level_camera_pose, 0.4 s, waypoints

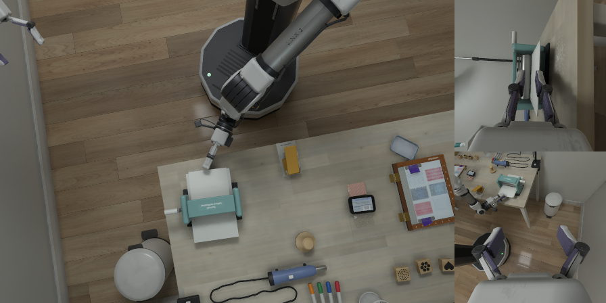R -508 797 330, 41 62 -67, -88 7 -47, 96. L -67 1181 76, -42 9 -90, -2 99 10, 20. Camera 1246, 1 99 10, 100 -1 0
R373699332541562433412507453096 L483795269458509410498599510020

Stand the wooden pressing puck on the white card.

L487792272464509407489599513020
